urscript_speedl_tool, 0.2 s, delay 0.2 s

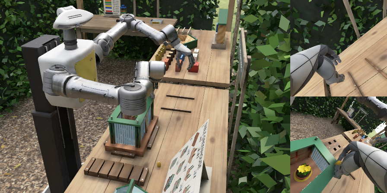R 26 739 1357, 0 100 2, -10 -2 99, 4, tips 17 36 122, 19 65 124, 7 48 68, -11 47 60. L 235 686 1623, 0 100 -1, -94 1 35, 42, tips 14 -22 134, 25 -80 135, 6 -80 135, -11 -80 132. Base. Camera 926, 0 48 88, 100 1 0

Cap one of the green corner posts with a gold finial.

speedl(in_tool([0.000, 0.000, 0.000, 0.00, 0.00, 0.00]), a=5) # right
rq_move(237) # right
set_thumb([-0.001, -0.012, 0.001]) # right
set_index([0.000, 0.014, 0.002]) # right
set_middle([0.000, 0.000, 0.000]) # right
set_ring([0.000, 0.000, 0.000]) # right
speedl(in_tool([0.000, 0.000, 0.000, 0.00, 0.00, 0.00]), a=5) # left
rq_move(152) # left
set_thumb([0.000, 0.000, 0.000]) # left
set_index([0.000, 0.000, 0.000]) # left
set_middle([0.000, 0.000, 0.000]) # left
set_ring([0.000, 0.000, 0.000]) # left
set_base([0.000, 0.000, 0.00])
